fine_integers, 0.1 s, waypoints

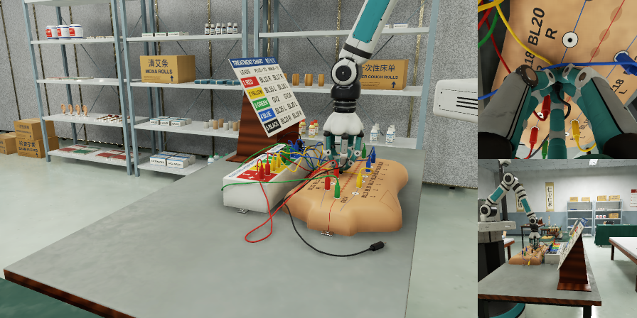R 371 305 85, 0 0 -100, -99 -17 0, 6, tips 0 -10 146, 10 -3 147, 7 9 147, -7 9 147, -10 -3 147. Base. Camera -521 894 395, 92 -30 -27, -31 -95 -1
37106,30493,8517,-23961,20264,27,619,0,-1044,14640,1025,-301,14711,713,890,14677,-684,917,14723,-1049,-333,14683,0,0,0

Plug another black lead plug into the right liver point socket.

37041,30434,8401,-23851,20445,25,0,0,-1044,14239,525,-201,14011,313,490,13977,-284,417,14023,-549,-133,13983,17,25,0
